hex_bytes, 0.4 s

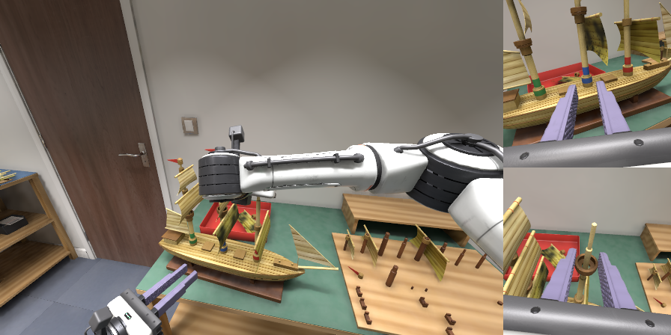R 20 253 457, 25 51 83, 96 1 -29, 34. L -176 478 362, 54 9 84, 84 0 -54, 30. Base. Camera 624, 0 40 92, 100 0 0

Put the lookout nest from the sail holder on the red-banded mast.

5EF7FF93C800800800CF9800800800800800800C4D800800800
